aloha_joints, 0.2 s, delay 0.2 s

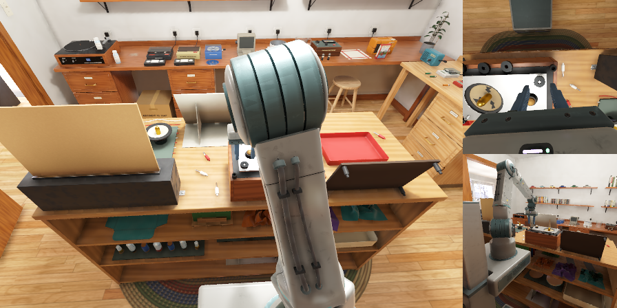R joints -35 24 -33 107 16 54 172, 518 75 210, 1 0 -100, -6 100 0, 42. Torso joints 601. Base. Head -3 45. Camera -5 147 736, 71 -4 -70, -5 -100 0
[-0.618, 0.416, -0.575, 1.865, 0.275, 0.938, 3.002, 0.38, 0.601, 0.000, 0.000, 0.000, -0.051, 0.786]

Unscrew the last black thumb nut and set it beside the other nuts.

[-0.642, 0.458, -0.610, 1.880, 0.324, 0.905, 2.961, 0.38, 0.602, 0.000, 0.000, 0.000, -0.051, 0.786]
